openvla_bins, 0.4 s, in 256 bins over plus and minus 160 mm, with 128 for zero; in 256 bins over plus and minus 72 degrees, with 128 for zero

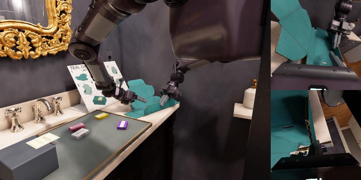R 149 82 927, -54 76 -36, 62 7 -78, 3. L 22 69 961, 78 34 52, 59 -13 -80, 94. Base. Camera 344, -3 -97 -24

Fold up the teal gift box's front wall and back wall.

125 130 129 117 130 120 0 130 126 127 121 129 123 254 128 128 128
